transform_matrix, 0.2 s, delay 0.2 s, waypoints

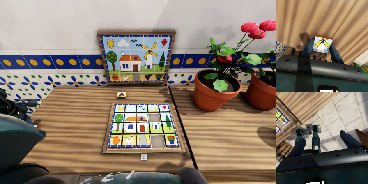R 303 -286 1081, 0 0 -100, 0 -100 0, 110. L 187 592 823, 0 1 -100, -80 -59 0, 52. Base. Head 22 41. Camera 107 31 1296, 70 28 -66, 37 -93 0
right matrix: 1.000 -0.001 0.001 0.303 -0.001 -1.000 0.000 -0.286 0.001 0.000 -1.000 1.081; gripper: 0.110
left matrix: 0.594 -0.804 -0.002 0.187 -0.804 -0.594 0.010 0.592 -0.009 -0.004 -1.000 0.823; gripper: 0.052
base: 0.000 0.000 0.000
head: 0.381 0.722

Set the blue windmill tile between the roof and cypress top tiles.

left matrix: 0.588 -0.809 0.002 0.187 -0.809 -0.588 0.002 0.592 -0.001 -0.003 -1.000 0.827; gripper: 0.044
base: 0.000 0.000 -0.001
head: 0.372 0.718
